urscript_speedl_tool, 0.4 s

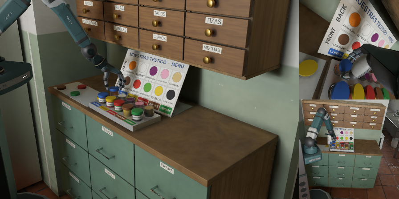R -183 561 1530, 0 100 0, 93 0 36, 47, tips 15 16 125, 21 78 126, 4 78 125. Base. Camera 1500, 0 38 92, 100 0 0

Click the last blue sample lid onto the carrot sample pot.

speedl(in_tool([0.003, 0.000, 0.030, -0.01, 0.02, 0.03]), a=5)
rq_move(170)
set_thumb([0.000, 0.004, -0.001])
set_index([0.000, 0.003, -0.001])
set_middle([0.000, 0.000, 0.000])
set_base([0.000, 0.000, 0.000])
